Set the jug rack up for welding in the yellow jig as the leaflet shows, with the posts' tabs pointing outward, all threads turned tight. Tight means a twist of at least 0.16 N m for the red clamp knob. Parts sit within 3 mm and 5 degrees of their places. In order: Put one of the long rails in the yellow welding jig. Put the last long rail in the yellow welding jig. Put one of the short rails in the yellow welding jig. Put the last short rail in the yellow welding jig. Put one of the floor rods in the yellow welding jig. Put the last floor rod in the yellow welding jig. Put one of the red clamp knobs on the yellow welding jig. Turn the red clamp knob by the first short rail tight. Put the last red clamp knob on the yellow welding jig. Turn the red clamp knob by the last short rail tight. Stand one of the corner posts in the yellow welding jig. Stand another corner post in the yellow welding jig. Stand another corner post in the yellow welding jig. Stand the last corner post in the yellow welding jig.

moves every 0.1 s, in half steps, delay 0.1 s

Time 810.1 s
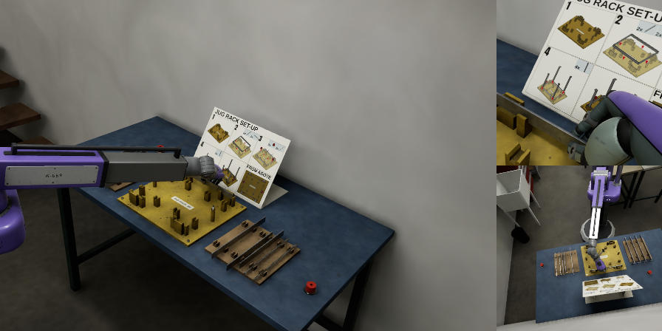C530 R479763666473591531555489583001t516541621i521557622m504556623r487554618l472566607e460716612

Ri500501500m500501500r500502500
Rt500497500i500503501m500503500r500504500l500504500
Rt499494500i500505501m500505500r500506500l500505500
Rt500494500i500503501r500505501l500504500
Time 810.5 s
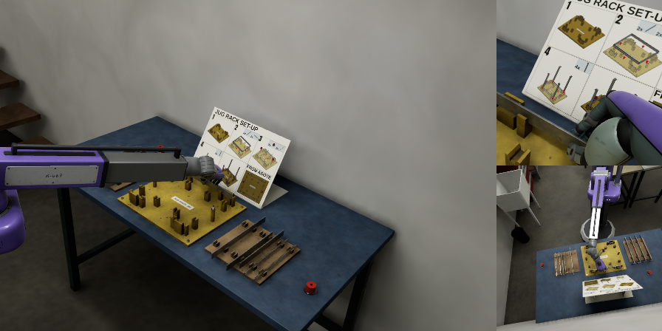C530 R479763666473591531555489582005t515539621i521560622m504558623r487557618l472570607e460716613

R499496497r500504501l500501500
R499490497
R499466497t500496500i500503500m500504500r500505500l500502500
R500444496500502500500
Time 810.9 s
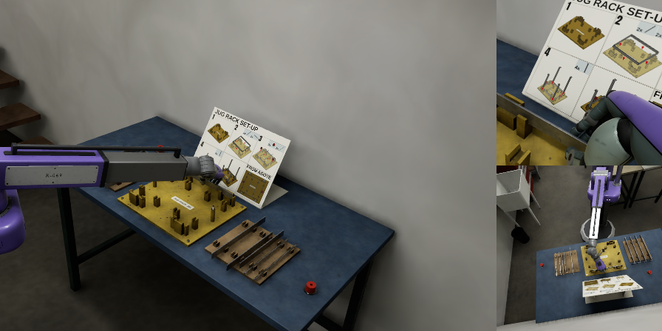C530 R479762666473591531555489582013t515534621i521562623m504561623r487562619l472572607e460716613

R505440485500510500500l500501500
R512452470499520502500l500499500
R519470454498530504500l500497500
R525484441498536504500
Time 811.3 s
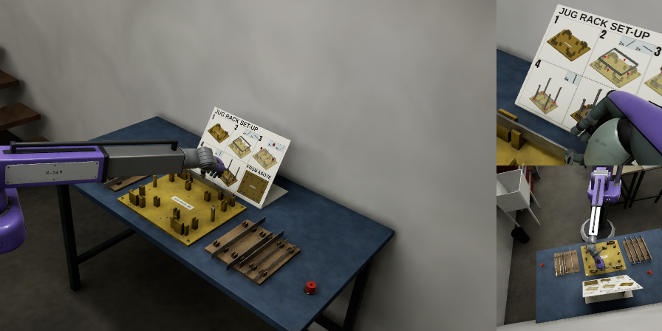C530 R481752663475591533563489577019t515531621i521565623m504565623r487565619l473573607e458707610

R528490434498540504500l500497500
R529494432499542502500l500497500
R529496432497540501500l500497500
R530498430497540503500l500497500
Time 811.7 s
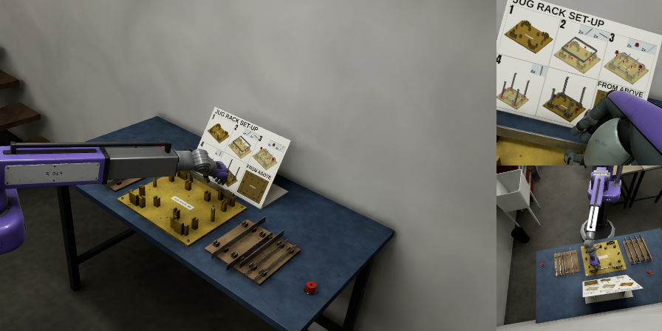C530 R487751650483591538582492557019t515531621i521565623m504565623r487566619l472570607e454705601

R530498430498542504500
R530498430498542504500
R530500430499540502500
R532500431499540502500
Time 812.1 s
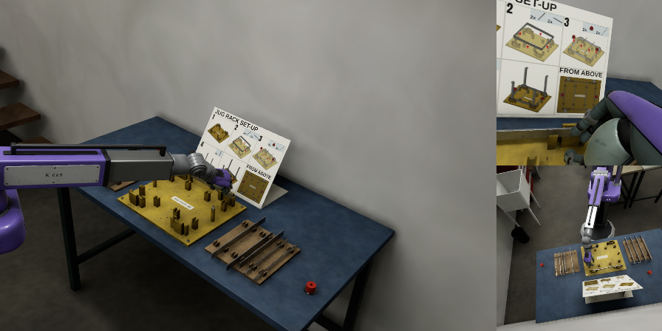C530 R493751637491591541594495533019t515531621i521565623m504565623r487566619l473567607e451704594

R530502430498542504500
R530502430498542504500
R531504428498542504500
R531504428499542502500
